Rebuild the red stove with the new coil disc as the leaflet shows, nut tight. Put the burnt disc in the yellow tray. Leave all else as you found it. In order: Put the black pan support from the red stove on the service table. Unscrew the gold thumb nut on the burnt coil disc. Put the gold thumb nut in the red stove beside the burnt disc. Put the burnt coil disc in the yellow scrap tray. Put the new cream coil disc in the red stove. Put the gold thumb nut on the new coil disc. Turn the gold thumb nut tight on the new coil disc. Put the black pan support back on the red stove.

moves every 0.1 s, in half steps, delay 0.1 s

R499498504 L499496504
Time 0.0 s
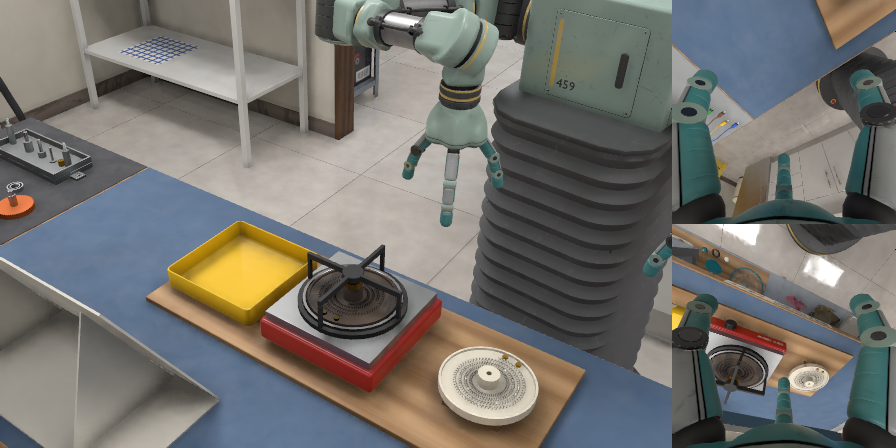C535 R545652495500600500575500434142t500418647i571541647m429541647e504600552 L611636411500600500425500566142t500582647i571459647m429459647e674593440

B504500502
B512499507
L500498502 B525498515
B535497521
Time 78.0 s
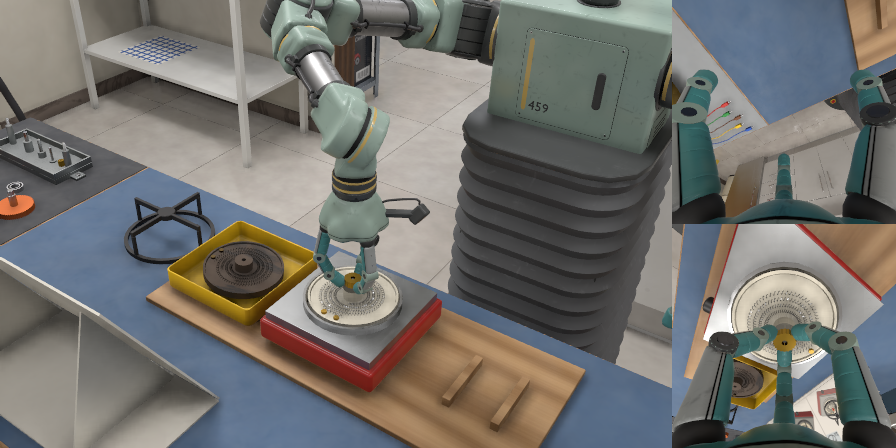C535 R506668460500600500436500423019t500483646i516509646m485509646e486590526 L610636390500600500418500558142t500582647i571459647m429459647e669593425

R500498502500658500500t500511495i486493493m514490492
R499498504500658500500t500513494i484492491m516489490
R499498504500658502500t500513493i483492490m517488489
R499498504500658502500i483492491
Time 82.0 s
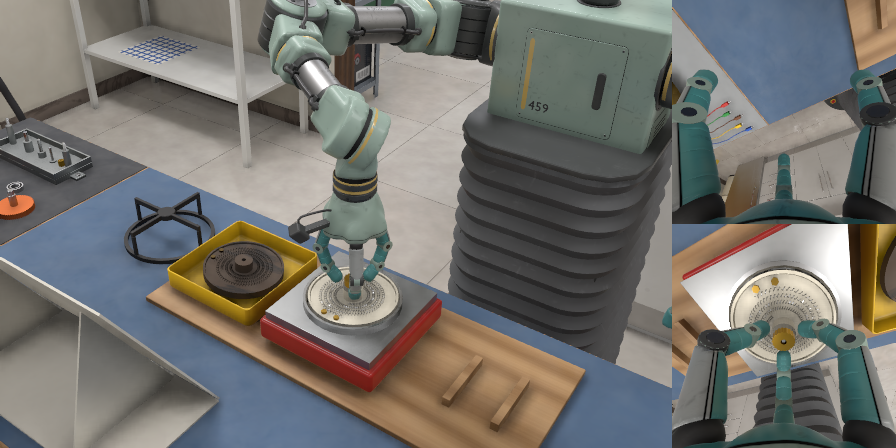C535 R506668460500600500484500599036t500474647i522513647m477513647e484596526 L610636390500600500418500558142t500582647i571459647m429459647e669593425

R500498502500344498500
R500498502500344498500
R499498504498342500500
R501496504498342500500
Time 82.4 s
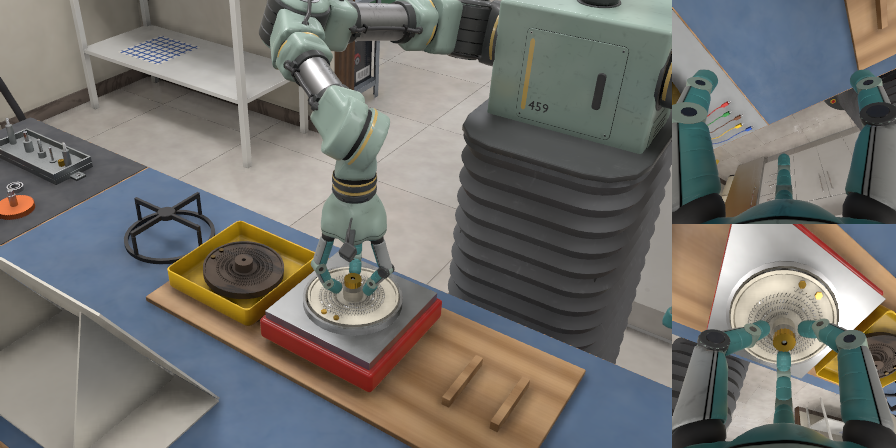C535 R506668460500600501413500550036t500474647i523513647m477513647e485594526 L610636390500600500418500558142t500582647i571459647m429459647e669593425

R501498504498342500500
R501498504500342500500
R500498502500342500500
R500496502500342500500t500506500i496498500m504498500
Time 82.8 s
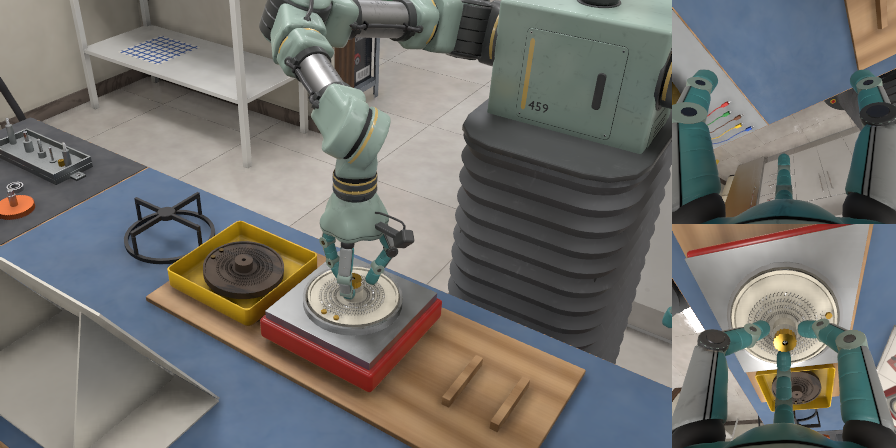C535 R506668460500600500407500463036t500474647i523513647m477513647e485592526 L610636390500600500418500558142t500582647i571459647m429459647e669593425

R500496502500342500500
R499496504500368498500t500506500i496498500m504498500
R499498504500416500500t500506500i496497500m504498500
Rt500504500i496497500m504498500
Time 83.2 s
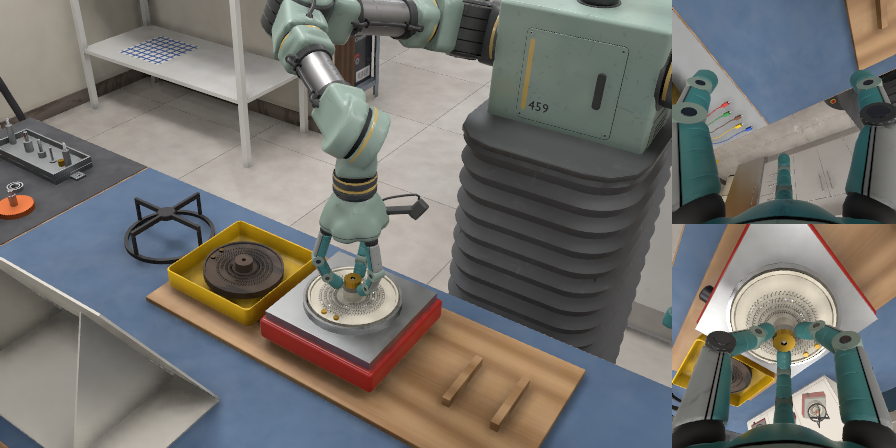C535 R506668460500600500458500409028t500479647i519511647m480511647e486590525 L610636390500600500418500558142t500582647i571459647m429459647e669593425

R501498504500490500500i496497500m504498500
Rt500504498i496498498m504498498
Rt500510495i489494494m511494494
R500498502500508500500t500514493i485491491m516491491
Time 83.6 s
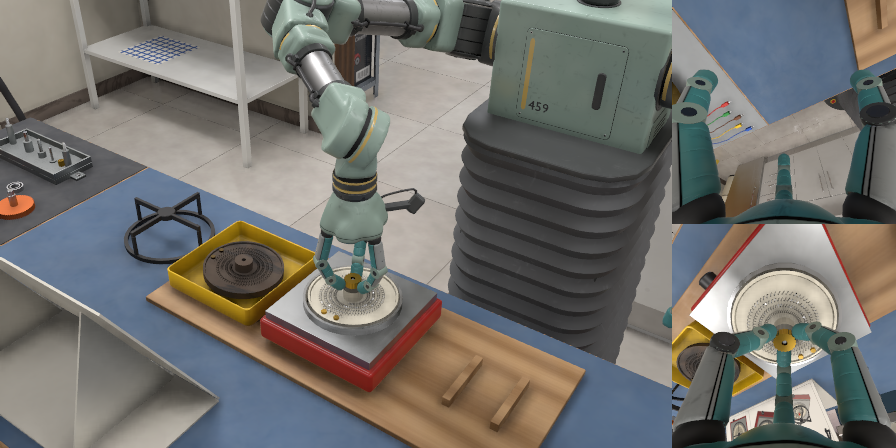C535 R506668460500600500474500403022t500482647i516509647m483510647e486590525 L610636390500600500418500558142t500582647i571459647m429459647e669593425

R500498502500550500500i485491490m516490490
R500498502500598500500t500514493i484490490m517490490
R500496502500638500500
R499496504500654500500
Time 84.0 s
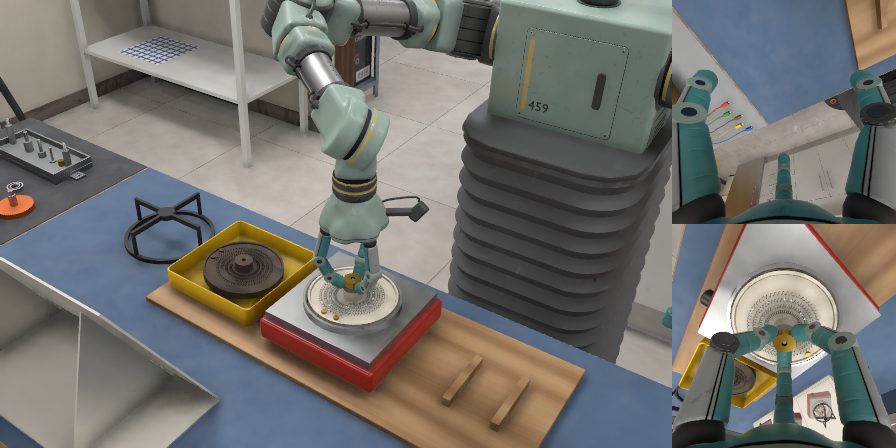C535 R506668460500600501445501416019t500484646i515508645m485509646e486590525 L610636390500600500418500558142t500582647i571459647m429459647e669593425

R499496504500658502500i484492491
R499496504500658502500
R499496504500658502500
R499498504500658500500
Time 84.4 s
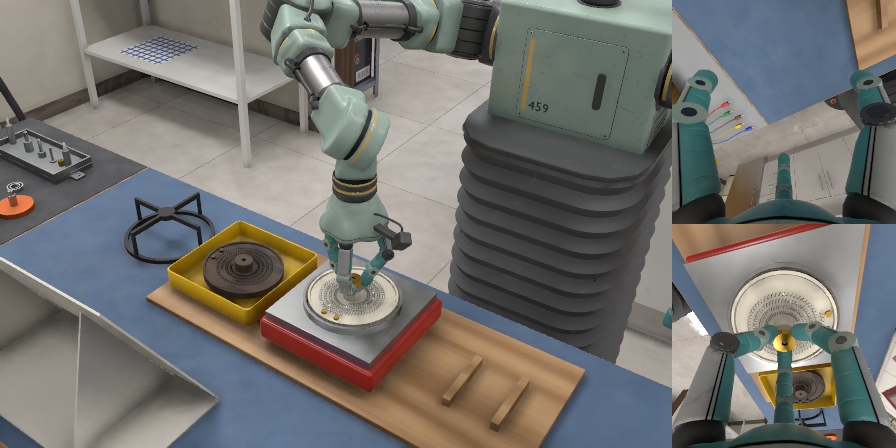C535 R506668460500600501401500490019t500484646i516508645m485510646e486592526 L610636390500600500418500558142t500582647i571459647m429459647e669593425

R499498504500658500500i483492491m515489491
R499498504500658500500
R499496504500658502500
R501496504500658502500
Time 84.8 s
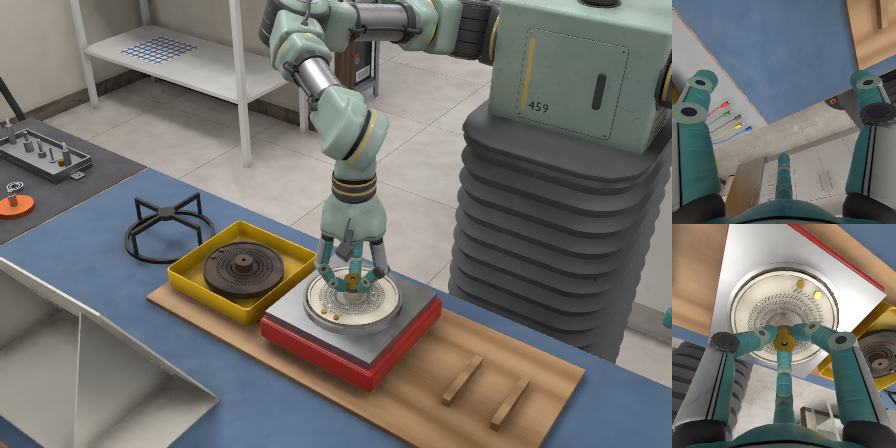C535 R506669460501600500430500571019t500484646i516508645m485509646e485594526 L610636390500600500418500558142t500582647i571459647m429459647e669593425

R501498506500658502500
R501498506500660500500
R501498506500660500500
R501496504500658500500
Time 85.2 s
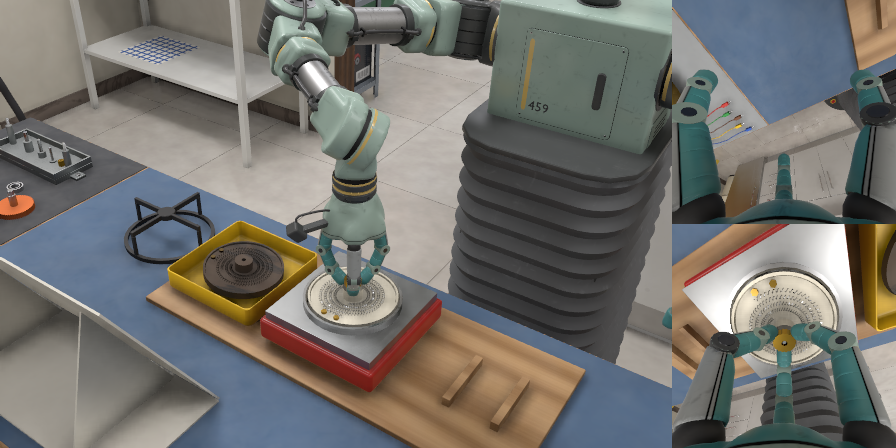C535 R506669460500600500512500599019t500483646i516508646m485509646e484596526 L610636390500600500418500558142t500582647i571459647m429459647e669593425

R501498504500658500500
R503496505500658500500
R503498505500658500500
R503498505500658500500
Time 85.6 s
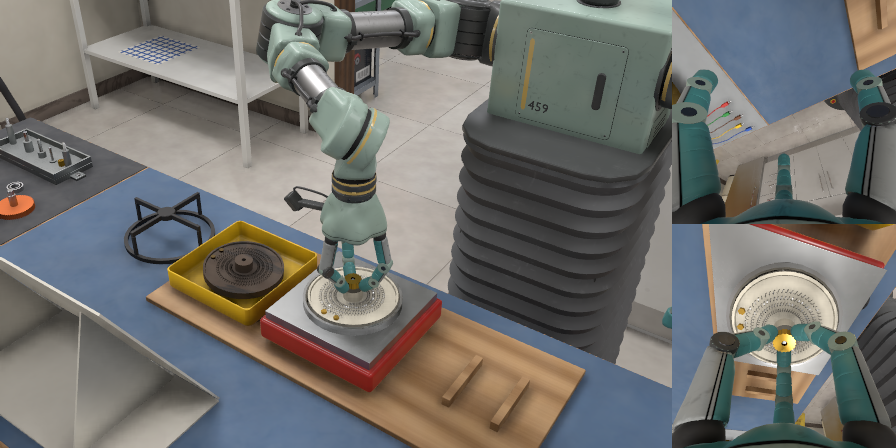C535 R506669460500600500585500553019t500483646i515508645m485509646e483600527 L610636390500600500418500558142t500582647i571459647m429459647e669593425

R503498505500658500500
R501498504500658500500
R501496504500658498500
R502498502500658498500
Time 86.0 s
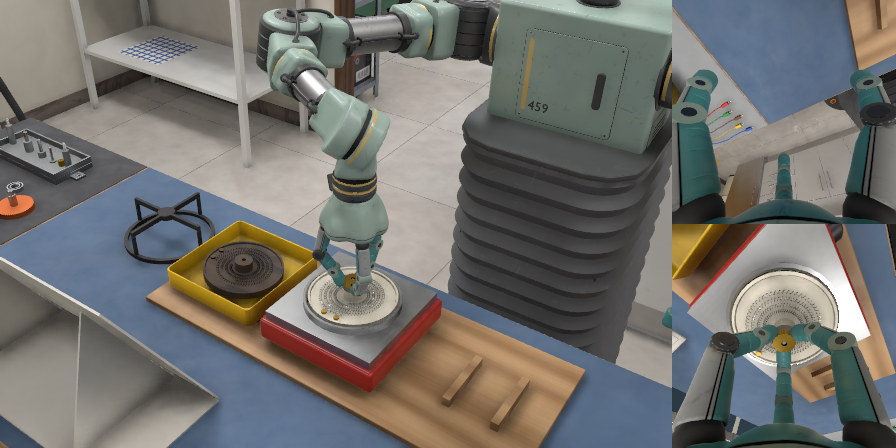C535 R506669460500600500594500467019t500483646i515508645m484509646e482603527 L610636390500600500418500558142t500582647i571459647m429459647e669593425

R502498502500658500500i484492491m515489491
R502498502500650500500t500511495i488494494m512491493
R502496502500608500500t500504498i496498498m504497498
R502496502500550500500t500499500i501500500m500501500
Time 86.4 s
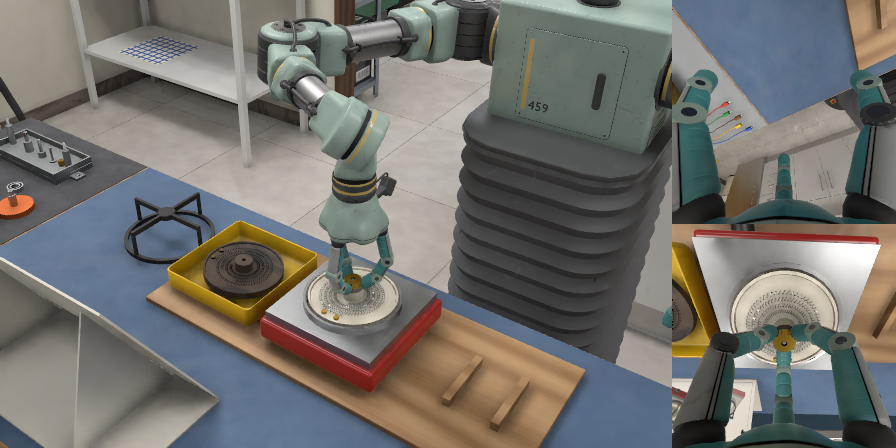C535 R506669460500600500535500406019t500483646i515509646m484509646e482608527 L610636390500600500418500558142t500582647i571459647m429459647e669593425

R502498502500470500500t500498500i502501500m499501500
R502498502500404500500t500497500i502502500m497501500
R502498502500362500500t500496500i503502500m497502500
R500496502498346500500t500492500i506503500m494504500
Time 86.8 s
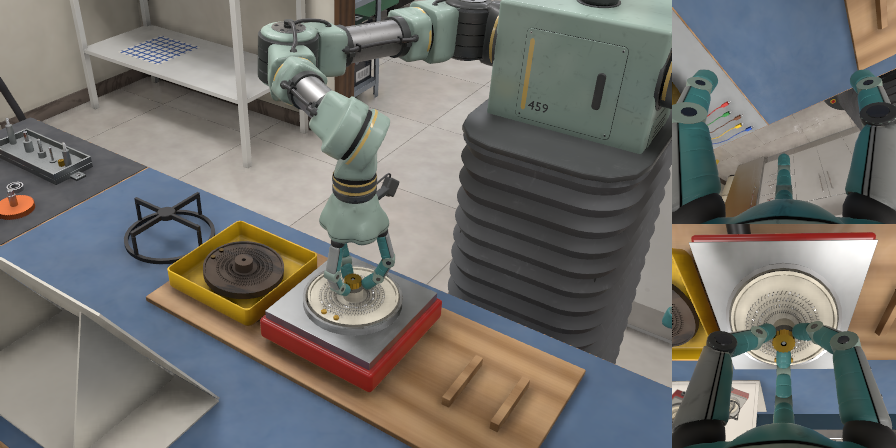C535 R506669460500600501549500413025t500480647i517510646m481510646e482608526 L610636390500600500418500558142t500582647i571459647m429459647e669593425

R499496504498344500500i505503501m496503501
R499498504500342500500t500496500
R499498504500342500500
R500498502500342500500
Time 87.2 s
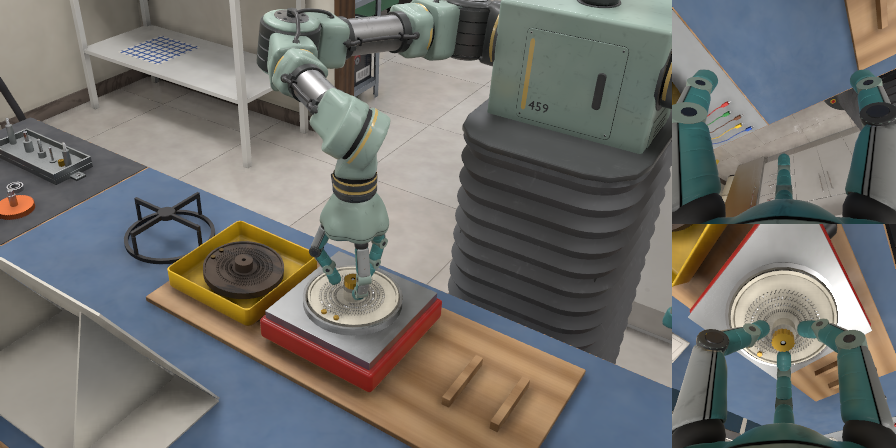C535 R506669460500600500599500483037t500473647i522513647m477513647e482604527 L610636390500600500418500558142t500582647i571459647m429459647e669593425

R500496502500342498500
R501496504500342500500
R501496504500342500500
R499498504498342500500
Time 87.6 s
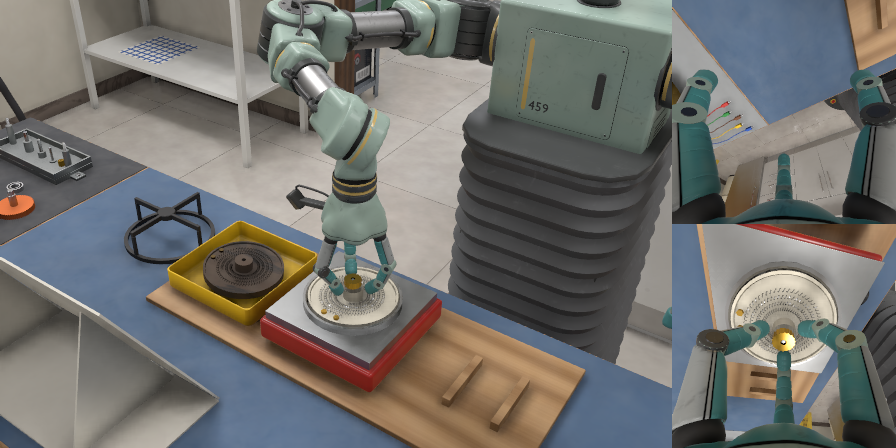C535 R506668460500600500575500566037t500473647i523513647m477513647e483600526 L610636390500600500418500558142t500582647i571459647m429459647e669593425

R499498504500342500500
R500498502500342498500
R500498502500344500500
R500498502500344498500
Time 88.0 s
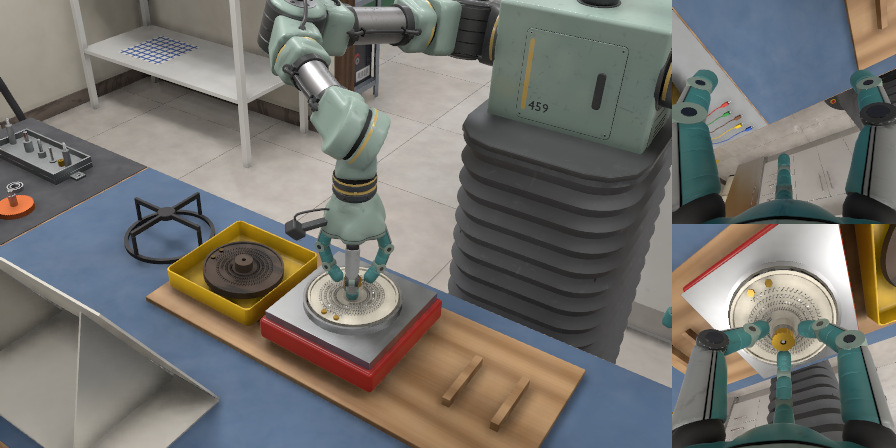C535 R506669460500600501495499600037t500473647i523513647m477513647e484596526 L610636390500600500418500558142t500582647i571459647m429459647e669593425

R499496504498344500500
R501496504500342498500
R501498504498342500500
R499498504500342500500
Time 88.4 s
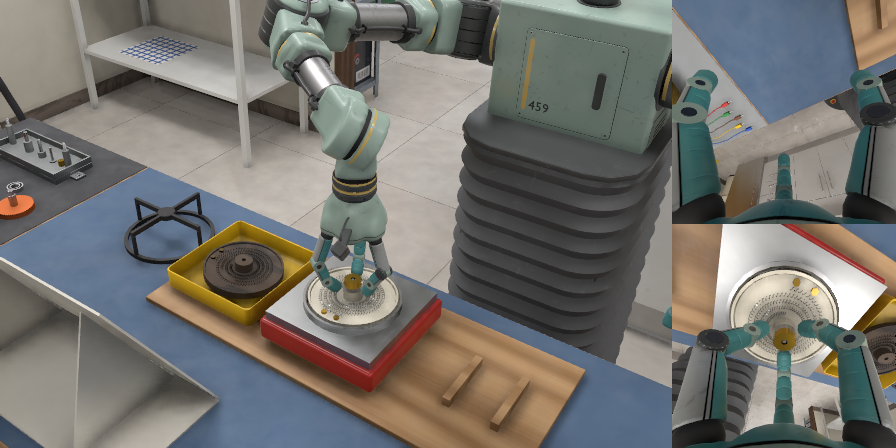C535 R506669460500600501419500559037t500473647i523513647m477513647e485594526 L610636390500600500418500558142t500582647i571459647m429459647e669593425

R500498502498342500500
R499498504500342500500
R502498502500342498500
R501498504500342500500t500504500i496498500m505497500
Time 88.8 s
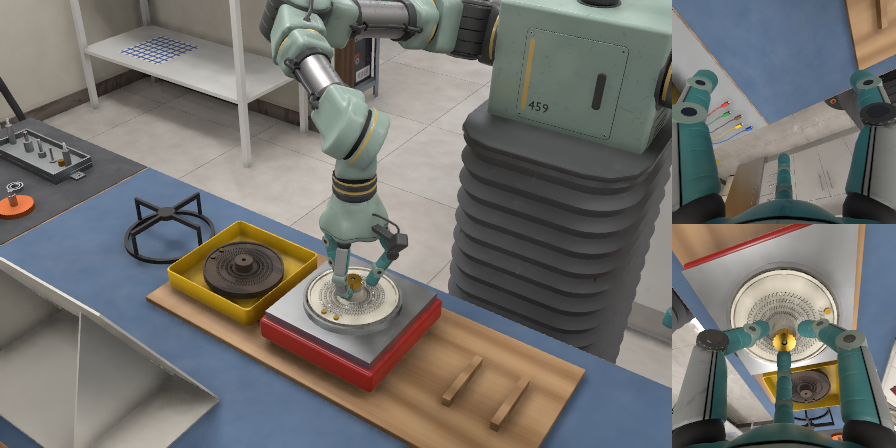C535 R506669460500600500403500474037t500473647i523513647m477513647e485592526 L610636390500600500418500558142t500582647i571459647m429459647e669593425

R500496502500342500500t500510500
R500496502500350500500t500505500i495497500m505497500
R500496502500392500500t500505500i495497500m506497500
R499498504500440500500t500503500i495497500
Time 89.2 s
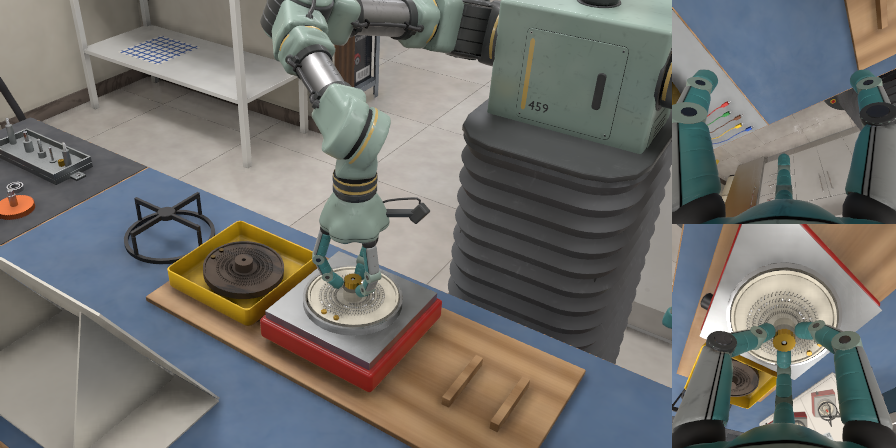C535 R506668460500600500458500409026t500480647i519511647m482511647e486590525 L610636390500600500418500558142t500582647i571459647m429459647e669593425

Rt500504499i497498498m504498498
Rt500508496i491495495m510494494
Rt500510495i488493493m513492492
Rm513493493
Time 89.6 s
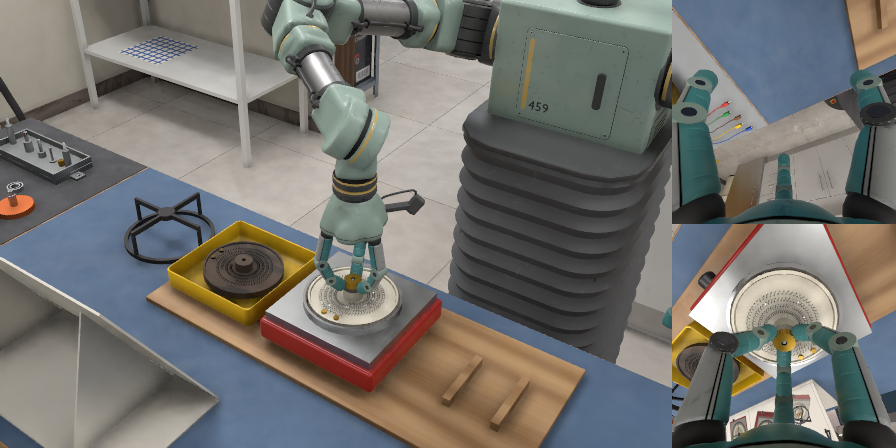C535 R506668460500600500474500403021t500482646i516509646m484509647e486590525 L610636390500600500418500558142t500582647i571459647m429459647e669593425

R502496502500528500500
R502496502500574500500t500509496
R502496502500620500500
R501498504500646500500
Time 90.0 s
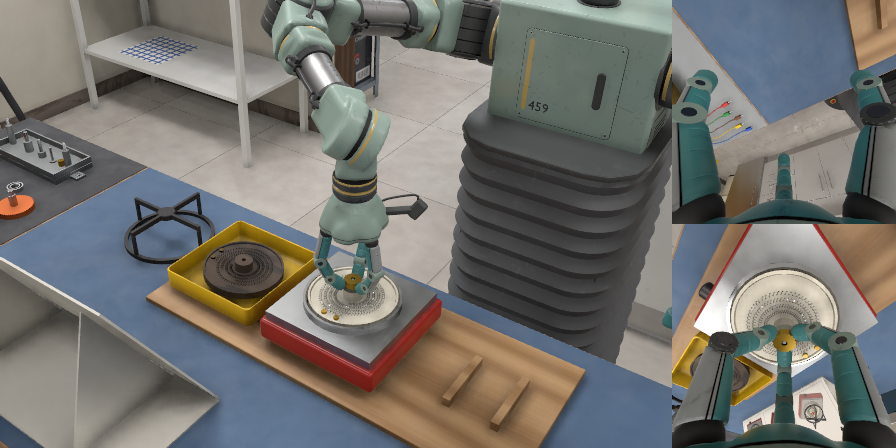C535 R506669460500600501454500411019t500483646i516509646m485510646e486590525 L610636390500600500418500558142t500582647i571459647m429459647e669593425

R499498504500656500500t500510496i487494494m513492493
R499496504500658500500t500511495i485493492m515490492
R499496504500658500500t500513494i483492491m516489491
R499498504500658502500t500513493i482491490m517489490
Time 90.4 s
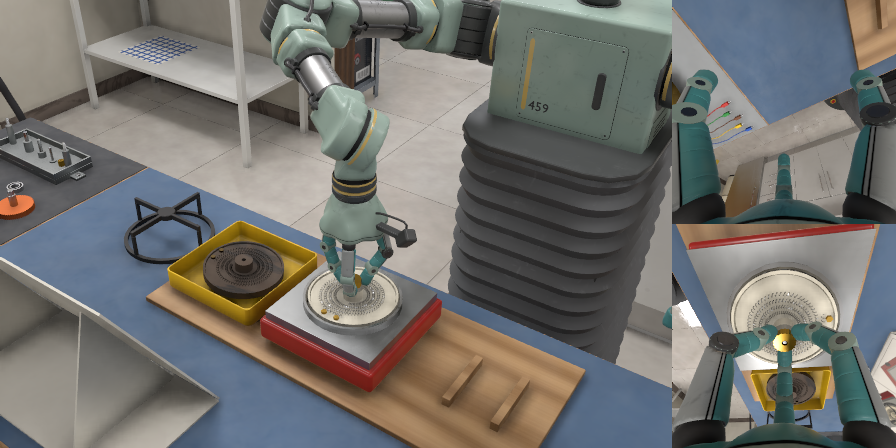C535 R506669460501600501402501478019t500483646i516509646m485510646e486592525 L610636390500600500418500558142t500582647i571459647m429459647e669593425

R499498504500658502500
R501498504500660502500m516489490
R499496504500660500500
R499496504500658500500
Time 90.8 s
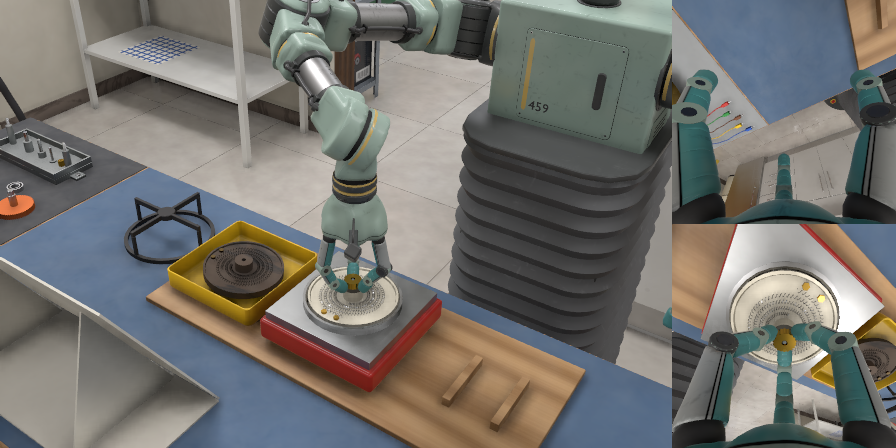C535 R506669460500600500422500563019t500483646i516508646m486509646e485594526 L610636390500600500418500558142t500582647i571459647m429459647e669593425

R499496504500658500500
R501498504500658502500
R501498504500658502500
R501498504500658500500
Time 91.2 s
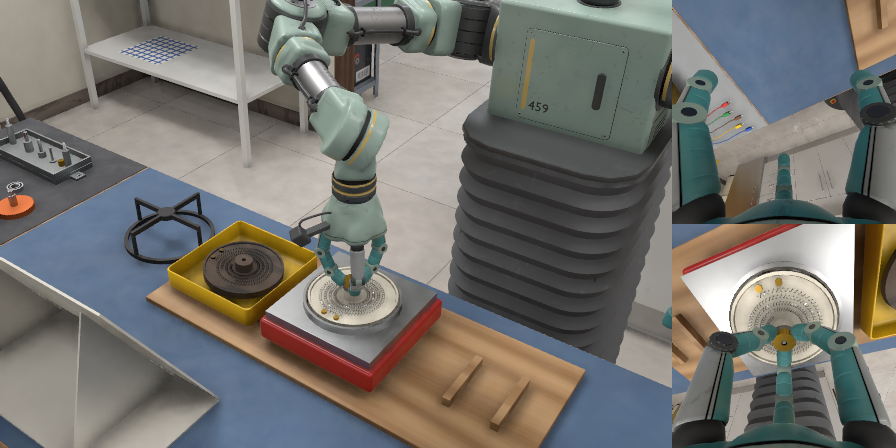C535 R506669460500600500501500600019t500483646i516508646m485509646e484596526 L610636390500600500418500558142t500582647i571459647m429459647e669593425

R501496504500658500500
R501496504500658500500
R501496504500658500500t500514493i483493490
R501498504500658500500
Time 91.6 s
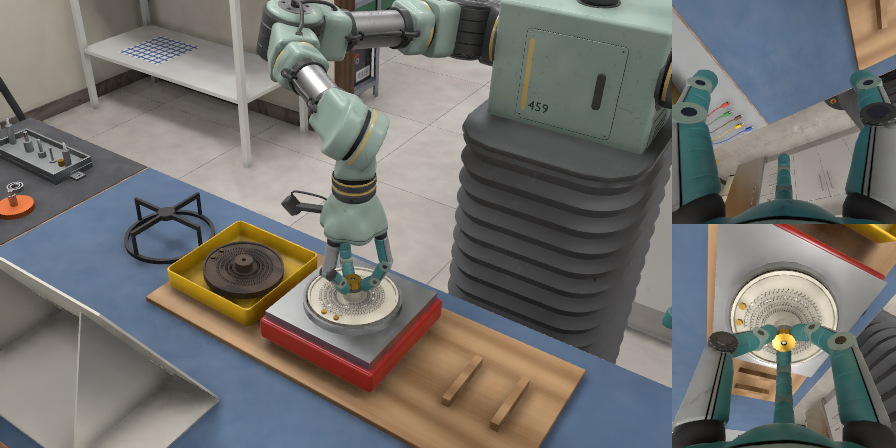C535 R506669460500600500578500562019t500483646i515508646m485509646e483599526 L610636390500600500418500558142t500582647i571459647m429459647e669593425

R501498504500658500500
R501496504500658500500
R501498504500658500500
R502496502500658500500
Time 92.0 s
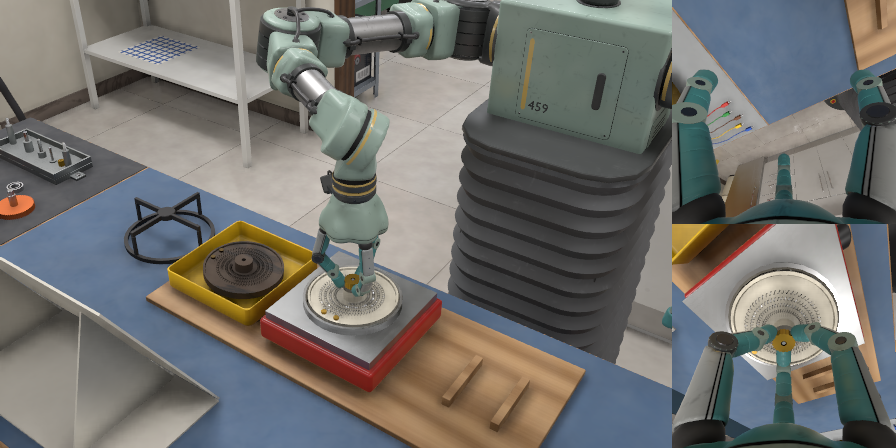C535 R506669460500600500597500478019t500483646i515509645m485508646e482603527 L610636390500600500418500558142t500582647i571459647m429459647e669593425

R502496502500658500500
R502496502500658500500
R502498502500632500500t500507497i492496496m509495496
R501496504500582500500t500499500i499500500m501500500
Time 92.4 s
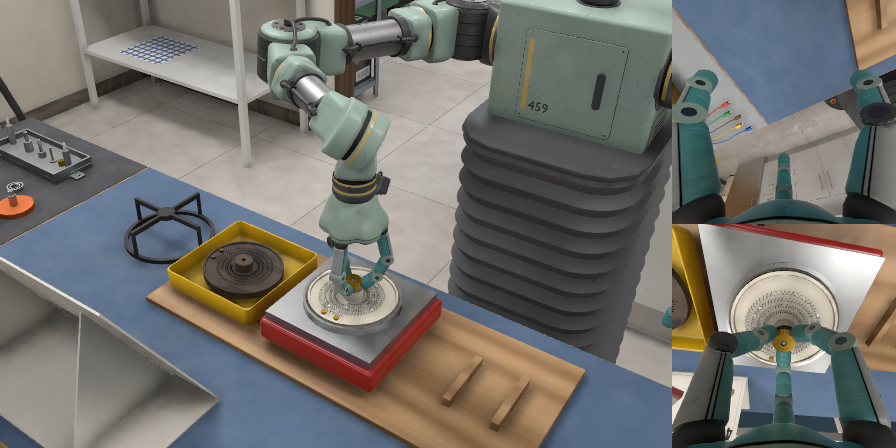C535 R506669460500600500553500415019t500483646i515509645m484508646e482607527 L610636390500600500418500558142t500582647i571459647m429459647e669593425

R501496504500510500500t500498500i501501500m499501500
R501498504500434500500t500497500i502501500m498501500
R500498502500380500500t500497500i503502500m497501500
R500498502500352500500t500494500i506503500m495503499
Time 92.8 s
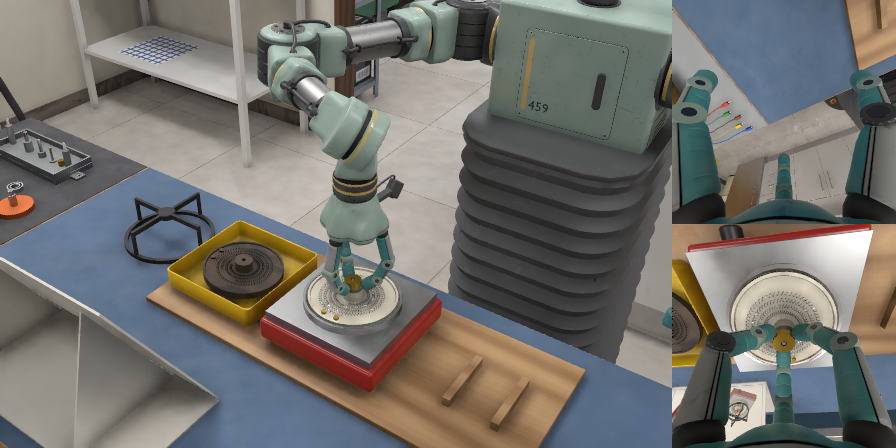C535 R506669460500600500540500408024t500480646i517510646m482510647e482608527 L610636390500600500418500558142t500582647i571459647m429459647e669593425

R500496502500344500500m495504499
R499496504500342498500i504502501m496503500
R499496504500342498500t500498501
R499496504500342498500m500500501
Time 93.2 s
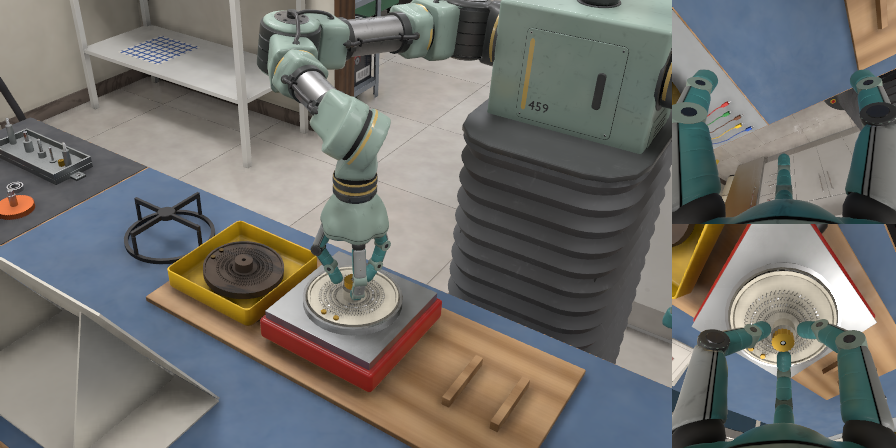C535 R506669460500600500592500462035t500475646i521513646m477513646e482604526 L610636390500600500418500558142t500582647i571459647m429459647e669593425

R500498502498342500500
R502498502498342500500
R502498502498342500500
R501496504500342500500
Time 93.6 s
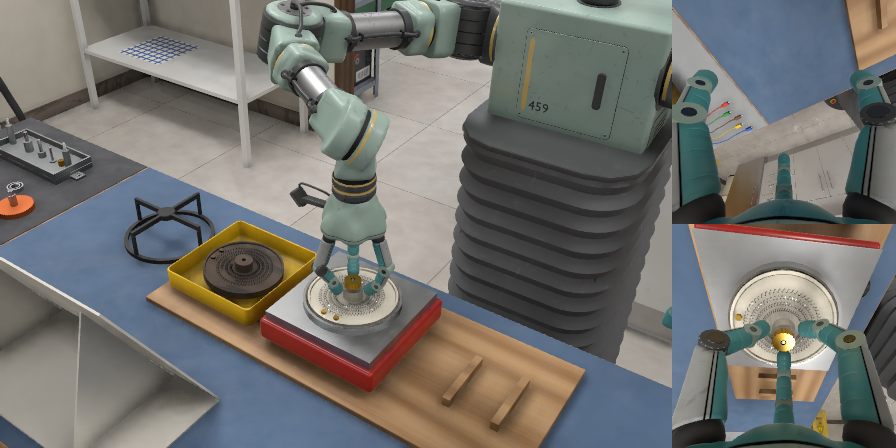C535 R506669460500600500587499548037t500474647i522513647m477513647e483600526 L610636390500600500418500558142t500582647i571459647m429459647e669593425

R499496504500342500500
R499498504500342500500
R500498502500342500500
R500498502500342500500
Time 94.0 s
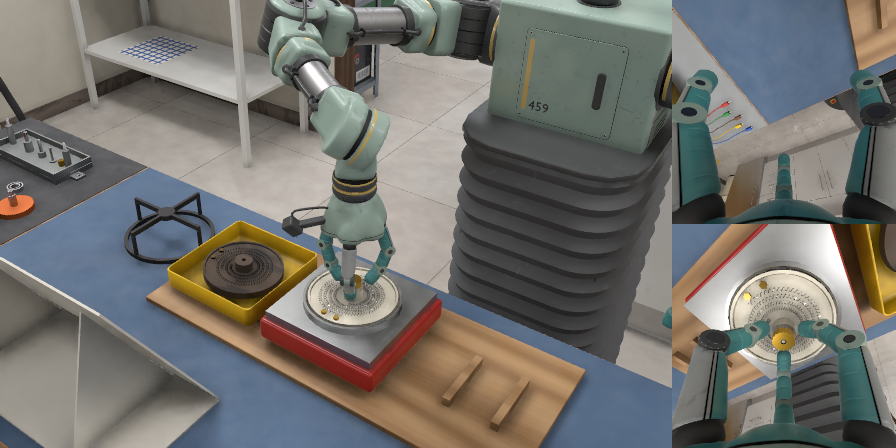C535 R506669460500600501506499600036t500474647i522513647m477513647e484597526 L610636390500600500418500558142t500582647i571459647m429459647e669593425

R500496502498342498500
R499496504498342498500
R501498504500342498500t500506500i495497500m505497500
R499498504500342500500
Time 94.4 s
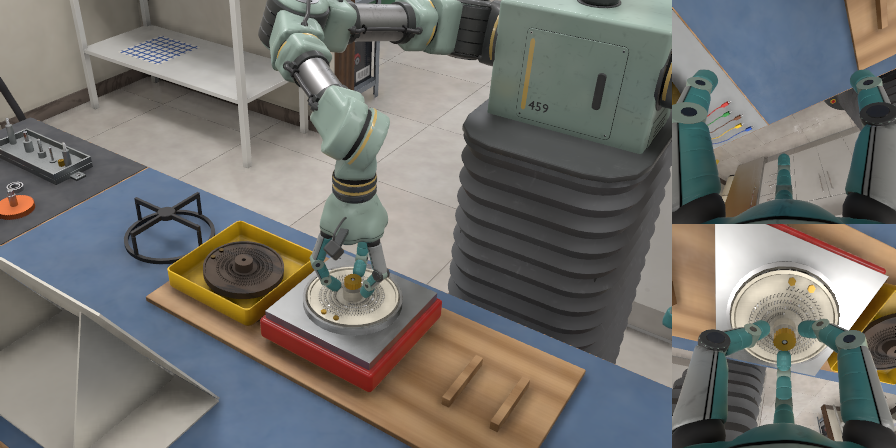C535 R506669460500600500425500567036t500474647i522513647m477513647e485594526 L610636390500600500418500558142t500582647i571459647m429459647e669593425

R502498502500370500500t500506500m505497500
R499498504500416500500t500506500i495497500m505497500
Rt500503499i496498499m504498499
Rt500508496i490494495m510494495
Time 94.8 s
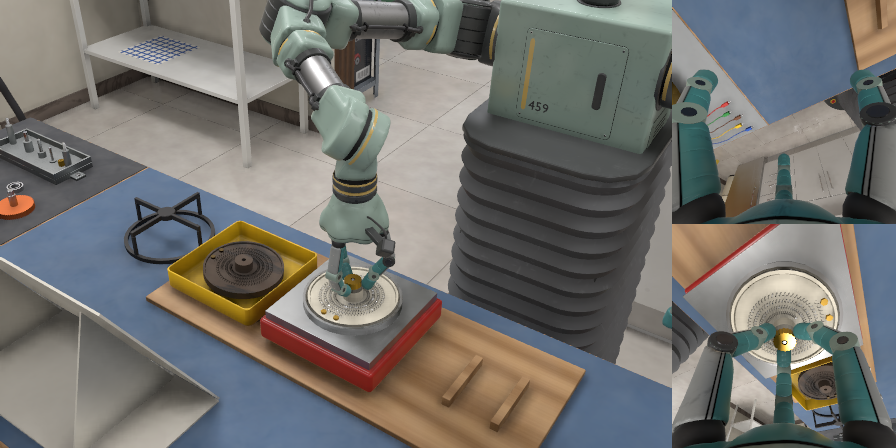C535 R506669460500600501400500505023t500481647i517510647m483510647e485592526 L610636390500600500418500558142t500582647i571459647m429459647e669593425

Rt500512494i485490491m515491491
Rt500513494i484490491m516491491
R500496502498508500500m515493492
R502496502498546500500t500509496i488492494m511495495
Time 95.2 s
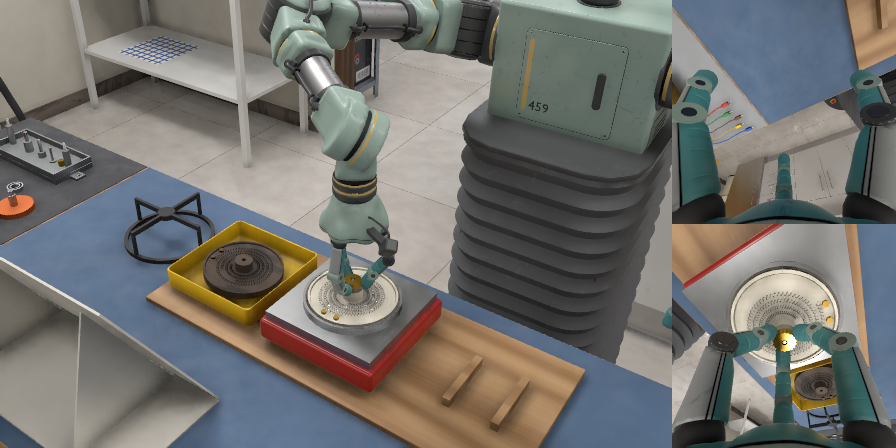C535 R506669460500600501400500503020t500483646i516510646m485508646e485592526 L610636390500600500418500558142t500582647i571459647m429459647e669593425

R500496502500592500500i489492494m511496495
R500496502500628500500m510495495
R500496502500642500500t500508496i488494494
R499496504500646502500t500509496i486494493m510492494
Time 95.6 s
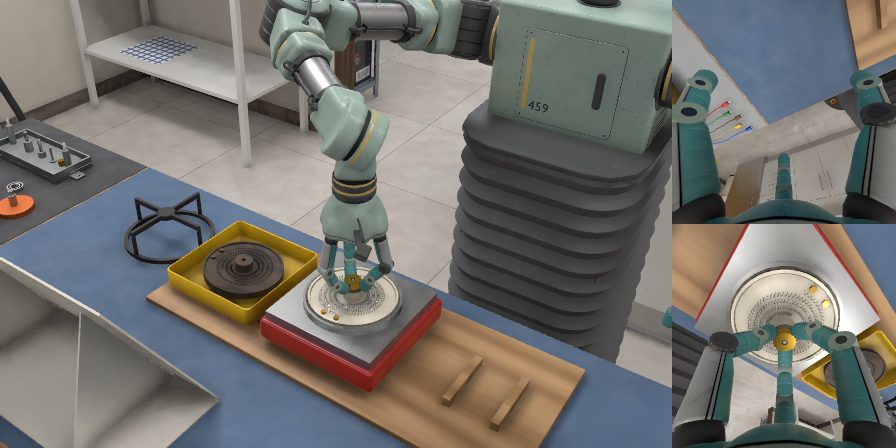C535 R506669460501600501409500541020t500483646i517508646m486510646e485593526 L610636390500600500418500558142t500582647i571459647m429459647e669593425

R499496504500646502500t500511495i485494492m512491493
R499496504500646500500t500512494i483493491m513490492
R499496504500646500500
R499496504500648500500i484493492
